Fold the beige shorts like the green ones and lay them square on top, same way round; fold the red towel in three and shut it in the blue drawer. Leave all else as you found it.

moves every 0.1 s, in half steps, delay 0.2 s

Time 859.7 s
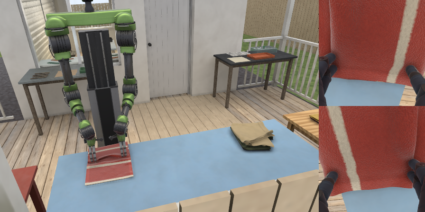C527 R373756578501600497522497403126t500427645i512573645m488573645e336665632 L424756589501600497477503597126t500573645i512428645m488428646e439665652

R501500494i500500501m500500501 L501498494m500502501
Rt500501501i500497502m500498502 Lt500500501m500503501
Rt500507503i500493503m500494503 Lt500498501
Rt500511504i500490503m500490503 Lt500496501
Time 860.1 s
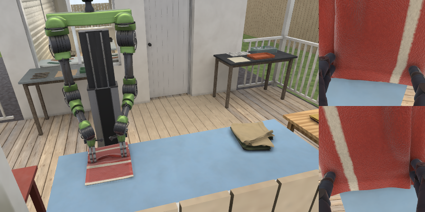C527 R373756577501600497522497403126t500423645i512577645m488576645e337665630 L424755588501600497477503597126t500577644i512427646m488426646e439665651

Rt500515504i500489503m500488503 Lt500496501
Ri500492502m500490502 Lt500497500
Lt500497500
Rt500503500i500499500m500498500
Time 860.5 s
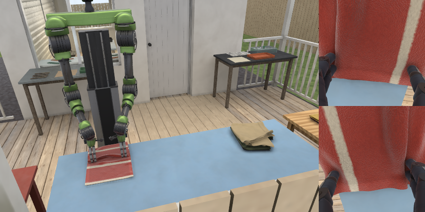C527 R373755577501600497522497403119t500432648i512568649m488568648e337665630 L424755588501600497477503597126t500574645i512427646m488428646e439664651

Rt500499499i500501499m500501499
Rt500497499i500503499m500503499
Rt500497499i500503498m500503499 L500500502
Rt500497499i500503499 Lt500500501
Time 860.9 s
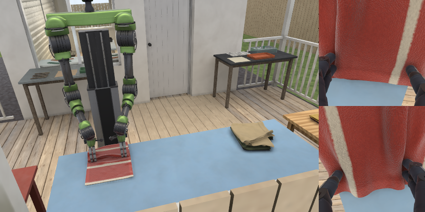C527 R373755577500600497522497403112t500436648i512564649m488564649e337665630 L424755588501600497477503597126t500572645i512427646m488428646e438664651

Rt500497499i500503499m500502499 Lt500501501
Rm500502499
Rt500498499
R500498502498500500500t500498499i500501499 L500498502
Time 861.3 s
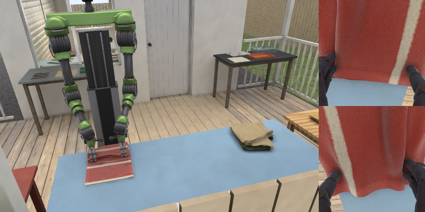C527 R373755577501600497522497403117t500433647i512568648m488567648e337665630 L424756588501600497477503597126t500572646i512427646m488428646e439664651

R500492502496500499500i500501499m500501500 L500492502498500500500
R500484502492500498500 L500484502494500499500
R500476502488500497500 L500476502490500498500t500500499
R500468498484500496500 L500468500484502496500t500498500i500502501m500501501
R499462494481498495500 L502462499482502496500t500493502i500507502m500507502
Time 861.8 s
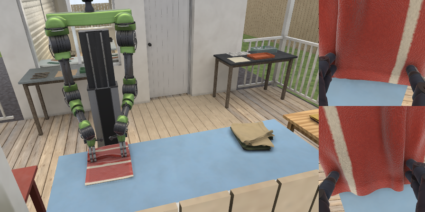C527 R373755577501600496522496403122t500430646i512569647m488569647e337665631 L424755588501600496477504597126t500573646i512427646m488428646e439665652

R498458489479498495500t500503500i500497500m500497500 L505458495479500495500t500485504i500513503m500513503
R499458479477500495500t500504501i500497501m500497501 L508458485477500495500t500497499i500503499m500503499
R499460471477500495500t500500499i500500499m500501500 L512458476477500495500i500501498m500501498
R498462463477500495500t500503499i500496499m500497499 L515462469477500493500t500503497i500500498m500500498
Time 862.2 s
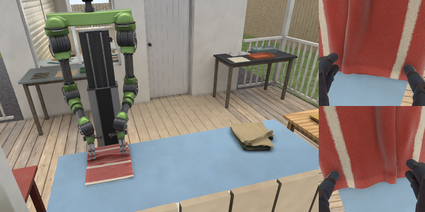C527 R373750576503599487522487403120t500431646i512568647m488568647e334665637 L424750587503599488478513597115t500566648i512434648m488434648e439665658

R500466457477500495500m500492499 L517466463477500495500t500498499i500503499m500503499
R499470452477500495500t500505500i500495500m500492499 L517472461479500495500t500496500i500505500m500505500
R499474452479500495500t500505500i500494500 L517474461479500495500t500495500i500505500m500505500
R501478453482500496500t500505500i500494500m500496500 L516478458482500496500t500495500i500505500m500505500
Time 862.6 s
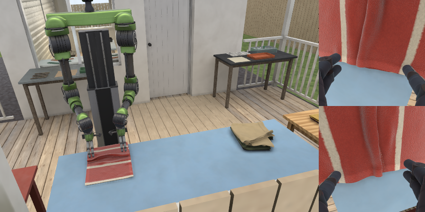C527 R373744571505597477522476405114t500434645i512565646m488565647e332665640 L426744583505597477478523595113t500566646i512436647m488436647e440665662

R500480455484500496500t500505500i500494500m500495500 L516480458484500496500t500495500i500505500m500505500
R503482451486500497500t500505500i500494500m500495500 L515482454484500496500t500495500i500505500m500505500
R503484451486500497500t500505500i500494500m500495500 L515484454486500497500t500495500i500505500m500505500
R503486453488500497500t500505500i500494500m500495500 L514486458489500495500t500495500i500505500m500505500
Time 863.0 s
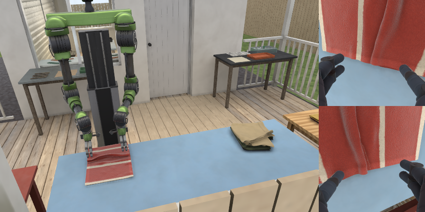C527 R373740563508594466521465409099t500441645i512557646m488557647e332665640 L429740576508594466479535592099t500559646i512443646m488443647e440665663

R501490459488500497500t500505500i500494500m500495500 L511490461490500498500t500495500i500505500m500505500
R501492469490500498500t500505500m500496500 L509492469492500498500t500495500i500505500m500505500
R501496478i500497500m500497500 L507496477492500498500t500496500
Rt500501500i500499500m500499500 Lt500490500i500508500m500508500
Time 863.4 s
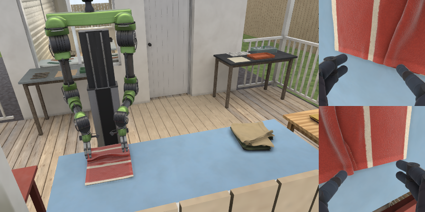C527 R374738555510591460521459411087t500447645i512550646m488551646e333665638 L431738569509591460480541589087t500553646i512449646m488449646e440665660

Rt500502500m500499500 L501498494t500499500i500501500m500501500
Li500499500m500499500
hold
hold
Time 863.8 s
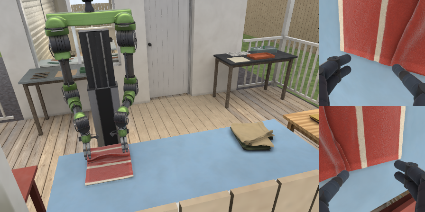C527 R374738552510590457520456412081t500450645i512548646m488549646e333665637 L432738566510590458480544588074t500546646i512455646m488455646e440665659

hold
B502500500
B509500500
B522500500
B536500500
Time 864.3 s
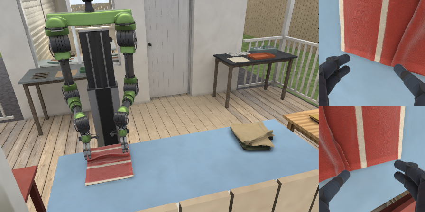C527 R374738552510590457520456413080t500451645i512548646m488548646e334665636 L432737565510590457480544588080t500549646i512453646m488452646e440665658

B546500500
B550500500
B550500499
B545500499
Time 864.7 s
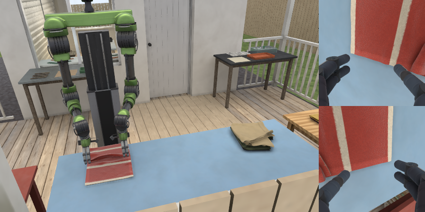C527 R377737537510590457520456413080t500451645i512548646m488548646e336665624 L435737551510590457480544588080t500549646i512453646m488452646e443665646

B535500500
B521500500
hold
hold
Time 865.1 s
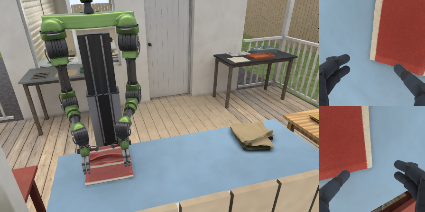C527 R381738519510590458520457412080t500451645i512548646m488548646e340665606 L439738532510590458480543588080t500549646i512453646m488452646e447665628

hold
hold
hold
hold
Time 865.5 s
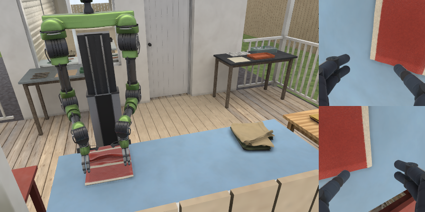C527 R381737521510590457520456413080t500451645i512548646m488548646e341665605 L439737534510590457480544588080t500549646i512453646m488452646e447665627

hold
hold
hold
hold
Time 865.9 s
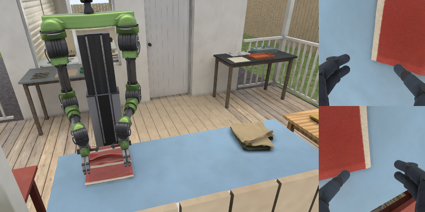C527 R381738519510590457520456412080t500451645i512548646m488548646e341665604 L439738532510590458480544588080t500549646i512453646m488452646e447665626

hold
hold
hold
R500502498502500500500t500502500i500498500m500499500 L500502498502500500500t500499500i500501500m500501500
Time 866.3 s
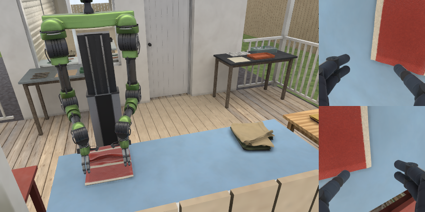C527 R381738520510590457520456412080t500451645i512548646m488548646e341665604 L439737533510590457480544588080t500549646i512453646m488452646e447665626

R500506498506500501500t500506500i500495500m500495500 L500506498506500501500t500494500i500505500m500505500
R501510496510500502500t500502500i500498500m500498500 L503510495510500502500t500499500i500502500m500501500
R500514492514500503500t500509500i500492500m500492500 L504516491514500503500t500491500i500508500m500508500
R501520488518500504500t500503500i500496500m500497500 L506520485516500504500t500497500i500504500m500504500
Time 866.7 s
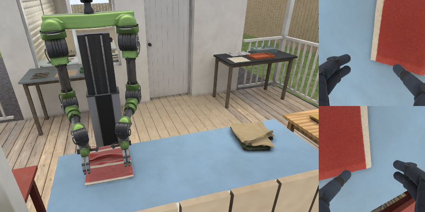C527 R381738519510591459520458412074t500454645i512545646m488546646e341665603 L439738533510591459480542588074t500546646i512455646m488455646e447665625

R502524484519500504500t500505500i500495500m500495500 L506526485519500504500t500495500i500505500m500505500
R501528486521500505500t500505500i500495500m500495500 L506528483521500505500t500495500i500505500m500505500
R501528486523500505500i500495500m500491500 L506528483523498505500i500505500m500505500
R501530488523500505500t500505500i500495500m500495500 L506530485523498505500t500495500i500505500m500505500
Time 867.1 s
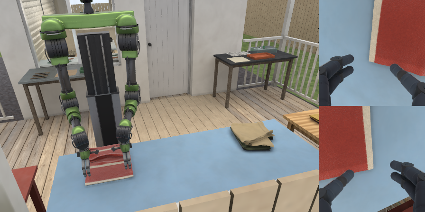C527 R381742517508594467521466408064t500459645i512540646m488541646e344665597 L440742531508594467479534592065t500541646i512460646m488460646e447664618

R500530490523500505500t500505500i500492500m500495500 L507530487523498505500t500495500i500505500m500505500
R500530492523500505500t500505500i500495500m500495500 L507530489523500505500t500495500i500505500m500505500
R500530492523500505500t500505500i500495500m500495500 L504530491523500507500t500495500i500505500m500505500
R500532492523500505500t500505500i500495500m500495500 L504532493523500507500t500495500i500505500m500505500
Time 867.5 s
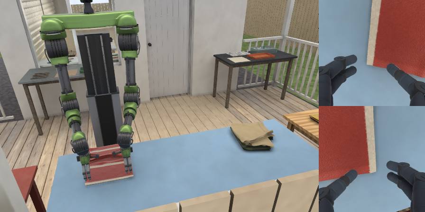C527 R381747515505598479522478405051t500466645i512533646m488534647e348663588 L441747528505598479478522595052t500535646i512466646m488466647e446662607

R501532494523500505500t500505500m500495500 L504532493523500505500t500495500i500505500m500505500
R501530496521500505500t500505500i500495500m500495500 L504530493521500505500t500494500i500505500m500505500
R500524498519500504500t500505500i500496500m500495500 L503524495519500504500t500494500i500505500m500505500
R498520498516500504500t500502500i500499500m500498500 L500520498516500504500i500505500m500505500
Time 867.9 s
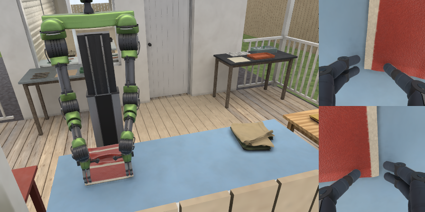C527 R381752514502600491522491403039t500472646i512528646m488528647e352660577 L442752527502600491477509597041t500529646i512472647m488471647e447658595

R498514500512500503500t500507498i500495499m500495499 L500514500512500503500t500495498i500504499m500504499
Rt500501500i500498500m500498500 L500508502t500499500i500502500m500502500
Rt500504499i500497499m500497499
Rt500498501i500500501m500500501
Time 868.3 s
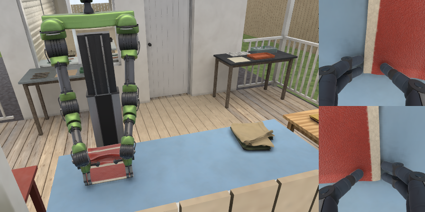C527 R381755514501600499522499403029t500477645i512524646m488524646e356655567 L442755526500600499477501597029t500523645i512477646m488477646e447653583

hold
hold
hold
hold
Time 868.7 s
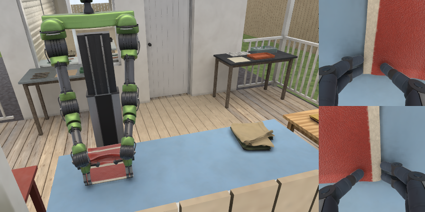C527 R381755514500600500522500403030t500476645i512523647m488523647e357654565 L442756526500600500477500597030t500524646i512477646m488477647e447651581

hold
hold
L500496502
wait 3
R499498504502500502500 L499500506504500501500
R499500506505500503500 L500502508506500501500
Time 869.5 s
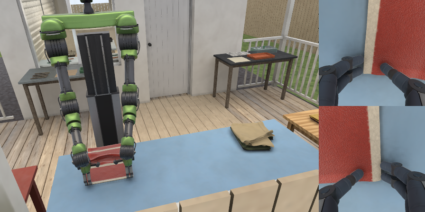C527 R381755514500600500522500403030t500476646i512523647m488523647e357654565 L442755526500600500477500597030t500524646i512477646m488477647e447651581

R499502506507500504500 L500502510508500502500
R499502506508498502500 L500502510508500502500
L498502508
R499498506504500501500 L499500506504500501500
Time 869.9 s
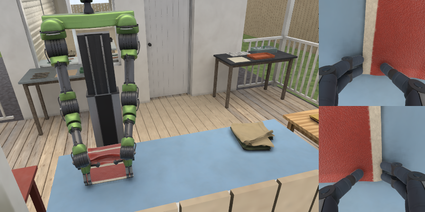C527 R381756514499600503522503403030t500476646i512523647m488523647e358653563 L442756527499600503477497597030t500524646i512477646m488477647e447650579

hold
hold
hold
hold
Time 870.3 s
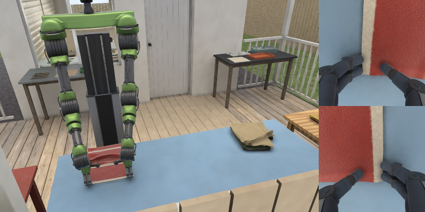C527 R381756515498600505523505403030t500476646i512523647m488523647e359652561 L442756528499600505477495597030t500524646i512477646m488477647e447648576

R500500502
L500500502
R500504502 L500502502
R500504502 L500504502
R499506504 L499504504
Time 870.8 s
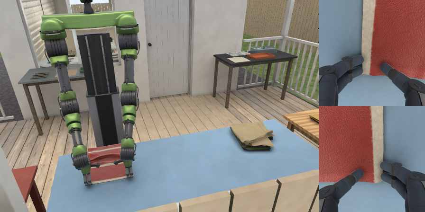C527 R381756515498600505522505403030t500476646i512523647m488523647e359652561 L442756528499600505477495597030t500524646i512477646m488477647e447648575

R500506502
L501502504
hold
R499502504m500501500 Lt500501500
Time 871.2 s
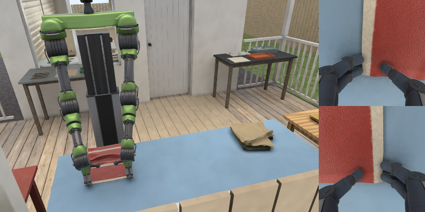C527 R381757515498600505522505403030t500476646i512523647m488523647e359651560 L442757528499600505477495597030t500524646i512477646m488477647e447646573

hold
hold
Rm500502500 Li500499501
L499500506
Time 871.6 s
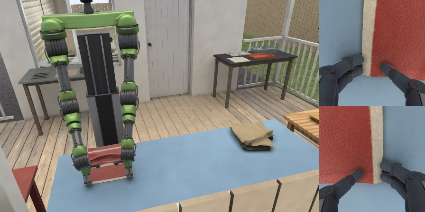C527 R381757515498600505522505403029t500476646i512523647m488522646e359650559 L442757527499600505478495597030t500524646i512478646m488477646e447645572

hold
Rm500502501 Li500498501m500499501
Rt500501500
hold
